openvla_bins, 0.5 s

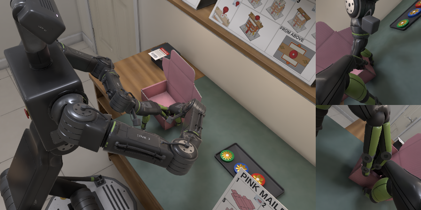R 74 79 1425, -2 65 76, -49 -66 56, 6, tips 14 35 123, 21 55 124, 4 58 124, -12 58 121, -28 59 109. L -11 79 1347, 14 64 76, -89 41 -18, 96, tips 15 13 123, 21 -106 124, 3 -109 122, -13 -107 122, -28 -104 103. Base. Camera 1893, -1 -70 -72

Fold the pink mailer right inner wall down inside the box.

132 125 127 129 129 129 1 128 128 128 128 128 128 128 128 128 128 128 128 128 127 128 133 120 118 129 134 120 255 128 127 128 128 129 128 129 132 130 128 129 128 128 128 128 128 128 128
